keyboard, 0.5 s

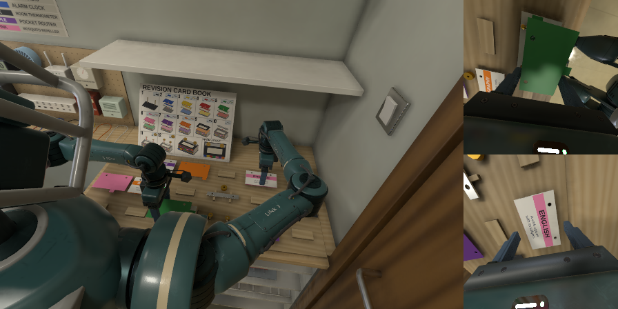R 161 644 643, 0 100 0, 12 0 99, 88. L -183 610 438, 0 100 0, -11 0 -99, 75. Base. Camera 700, 4 65 76, 100 -6 0

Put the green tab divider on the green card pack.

L> d8 f1 w12 x6
